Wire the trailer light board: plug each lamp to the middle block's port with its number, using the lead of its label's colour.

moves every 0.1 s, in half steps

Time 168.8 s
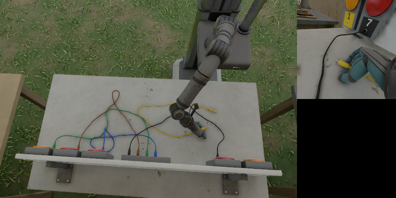C570 R561780308549585520538500408016t514520590i514559591m506536562e567701374

Rt500502500i500498500
Rt501504500i501495500
R500500500
Rt500504500i500495500
Ri500496500
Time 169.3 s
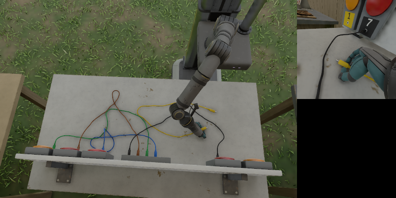C570 R561781308549585521539500408010t515523590i515555591m506536562e567701374

Rt500502500i500496500
Rt500502500i500495500
Rt500503500
Rt500503500i500495500
Rt500499500i500499500
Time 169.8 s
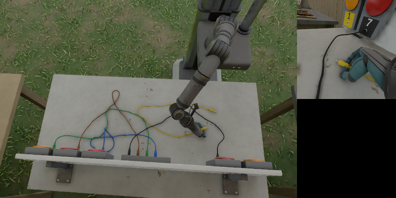C570 R561780308549585520538500408004t515526591i515549592m506536562e567701374

R498494500t500505497i501494496m500500499
R494476501500508498500t501511494i502489493m500500497
R484452501499518496500t502516491i503486490
R467434501497536493500t502514493i503487492m500500497
R451430502496552491500i503487493m500500497
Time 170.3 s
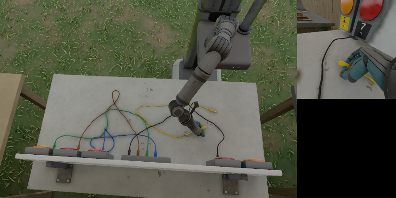C570 R559774308552584515530499405002t514528589i516547590m506536559e567697376

R438436502494564489500t501509496i501491496
R433448499494568489500t501507498i501494498m500500497
R432460494494570491500i501494497
R432470492495570493500t501507497m500500497
R433476490495570495500
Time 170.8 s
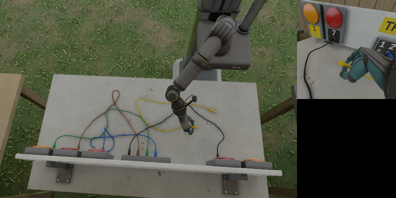C570 R545763306558580484480494402002t514527590i515547592m506536555e568686385

R435480487496570497500
R438486483496572497500m500501499e524478513
R441490480498572500500t502509496i502492495
R442494476500572500500t502510495i502490494
R444496474502570500500t502512494i502489493
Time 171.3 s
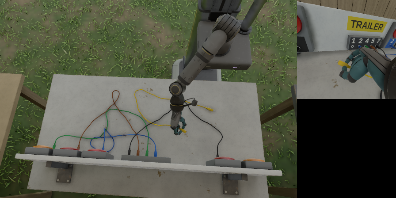C570 R531760301542578454433493426002t515527590i517547591m506537553e572681388

R447498471504570499500t502514493i502487492
R448500467506570499500t502515492i502486491
R451504459508572500500t502516491i502486490
R452506454509572498500i503486491
R455510448509572498500
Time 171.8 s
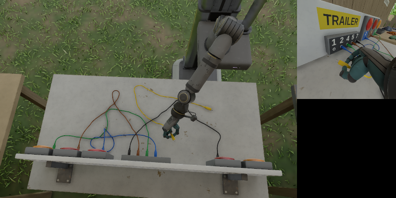C570 R519761294515580443405497470002t515528590i516547591m506537553e574684385

R456510444507568495500
R469514443507552495500
R480514447505534497500
R489510465502518498500
hold
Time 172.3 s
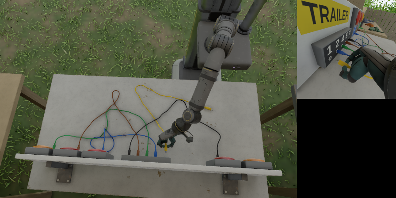C570 R512764283497583444400500505002t515528590i516547591m506537553e568696376

R499500496t502514493i503487492
Rt501509496i501491495m500501499
Rt501506497i501494496
hold
Rt501507497
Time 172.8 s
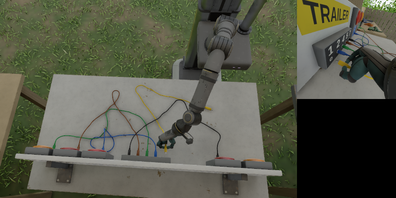C570 R512764282497583444400500506003t515527590i515547591m506538552e568697376

R497504495
R491514486
R490518480
R492512480
R497504483
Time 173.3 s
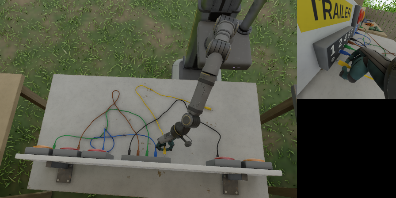C570 R511766280497583444400500506003t515527590i515547591m506538552e567701374

R499500485
R500496488
R502494490
R504492493
hold
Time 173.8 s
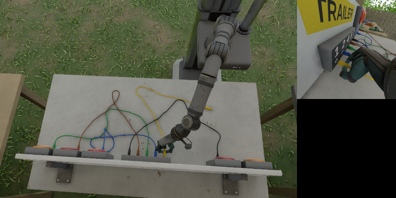C570 R511766277497583444400500506003t514527590i515547591m506538552e567703373

Rt502509496i502492496m500500501
Rt502510495i502490495
Rt502512495i502489494
Rt502513494i502487492
Rt502514493i502485491
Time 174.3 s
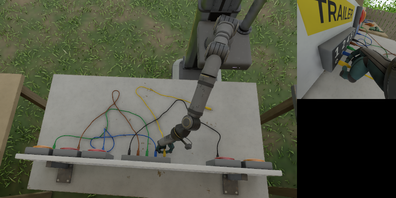C570 R511765277497583444400500506002t515528590i516548591m506538553e567703373

R501498496t503520487i504480485
Rt504522486i505480484
R501496494t504523485i505479483
R502496490
R502496488
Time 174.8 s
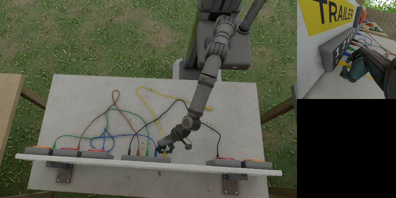C570 R511765277497583444400500506002t514529590i515548591m506538553e566704373

R505496485
R506496483
R506498481
R506498481
R507498483
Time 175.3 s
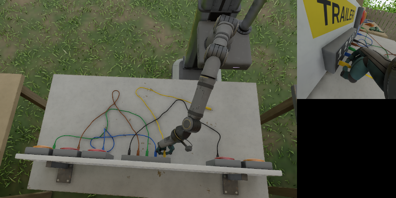C570 R511765275496583444400500507002t513529590i515548592m506538553e566706372

hold
hold
R507500485
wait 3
R504500493
R500500500
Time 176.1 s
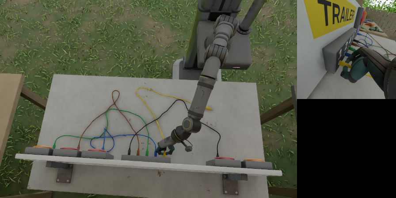C570 R511765275496583444400500507002t513529590i515548592m506538553e566707372

R499500506
R498500508
hold
Rt503521486i505479484
R497498504
Rt503523485i505478483
hold
Rt502518489i504483488
Rt500507497i501493497
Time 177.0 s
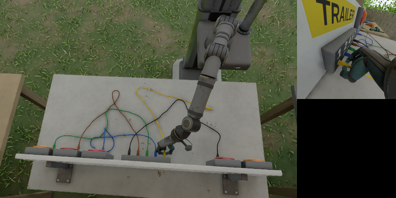C570 R511765275497583444400500506002t515528590i515547592m506538553e566705372

Rt500499500i500501500
hold
Rt500499499i500502499
Rt500498499i500502499
Rt499495500i499507499m500499501
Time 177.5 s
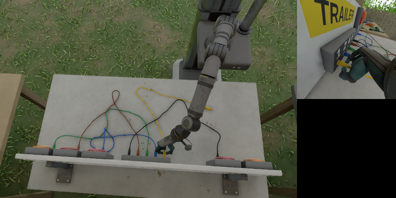C570 R510765276497583444400500506007t515525590i515550591m506538553e566705373

Rt499491500i499510500m500499504
Rt499493500m500500505
Rt500498500i499507501m500500505
R498500502i499506501m500500505
Rt500502500i498506501
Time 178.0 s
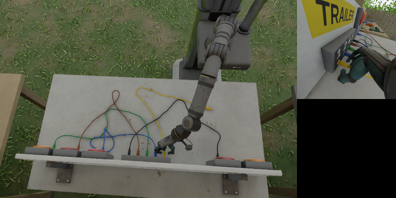C570 R511765276496583444400500506016t514519591i515557591m506537560e566704373

R497496505i499506501m499499503
R502482521502496500500i499506501
R508466540502490500500
R527456567504476501500i499503501e519402557
R550458588504464499500i500498500
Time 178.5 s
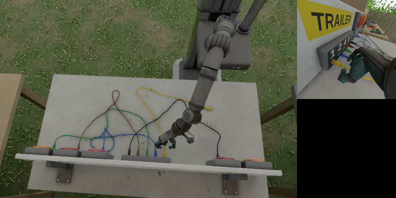C570 R513759283500584445400499498018t514520590i513563592m505536562e567695377

R567470601506454499500i500496500
R574482607506450499500
R581496604508446502500
R581504602508446502500
R584514599506446501500
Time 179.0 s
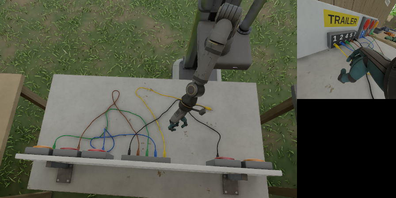C570 R530757306519586452408499462016t514520590i514559592m505536562e573675397

R584520597504444501500
R587526593502444500500
R585532593502444500500
R586538589500444498500
R583542586501442496500
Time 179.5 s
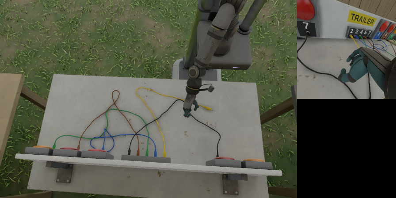C570 R547761324534587463428499431016t514520590i514559592m505536562e577669410

R582548580499440496500
R577552573499442496500e481504504
R563552554499454496500
R547544532499468496500
R526530513
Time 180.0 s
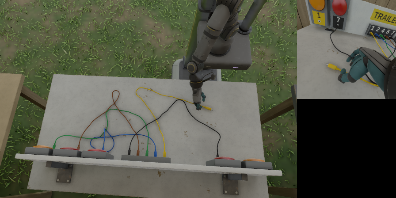C570 R563772339548585478459500409016t514520590i514559592m505536562e574669411

R511514504500492498500
hold
hold
hold
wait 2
R509508494
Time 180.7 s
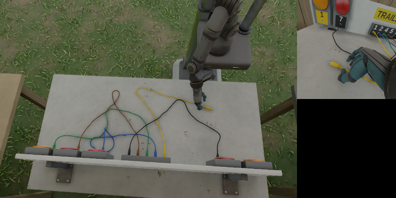C570 R564773340549585479461500408016t514520590i514559592m505536562e573670410

R521514486
R531528480
R533538478
R524538484
R512528490
